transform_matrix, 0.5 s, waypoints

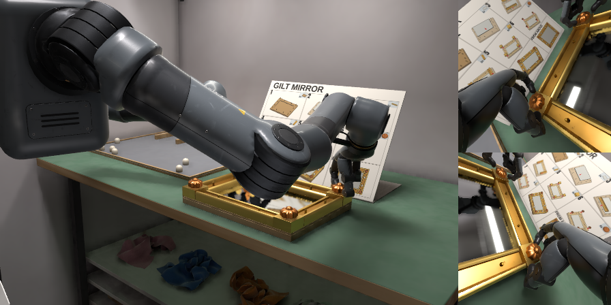R 658 -173 45, 0 0 -100, 57 82 0, 26, tips 17 17 107, 27 75 109, 6 44 75, -13 40 67. L 588 107 50, 0 0 -100, -95 30 0, 25, tips 17 -17 107, 27 -75 109, 6 -43 74, -13 -41 66. Base. Camera -112 -860 393, 53 81 -25, 84 -55 1
right matrix: -0.818 0.575 -0.002 0.658 0.575 0.818 -0.004 -0.173 0.000 -0.004 -1.000 0.045; gripper: 0.026; thumb: 0.017 0.017 0.107; index: 0.027 0.075 0.109; middle: 0.006 0.044 0.075; ring: -0.013 0.040 0.067
left matrix: -0.300 -0.954 0.001 0.588 -0.954 0.300 -0.005 0.107 0.004 -0.002 -1.000 0.050; gripper: 0.025; thumb: 0.017 -0.017 0.107; index: 0.027 -0.075 0.109; middle: 0.006 -0.043 0.074; ring: -0.013 -0.041 0.066
base: 0.000 0.000 0.000

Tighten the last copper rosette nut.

right matrix: -1.000 0.019 -0.007 0.659 0.019 1.000 0.016 -0.168 0.007 0.016 -1.000 0.045; index: 0.026 0.075 0.109
left matrix: 0.276 -0.961 0.013 0.585 -0.961 -0.276 0.002 0.107 0.002 -0.013 -1.000 0.046; gripper: 0.026; middle: 0.006 -0.044 0.074; ring: -0.013 -0.040 0.066
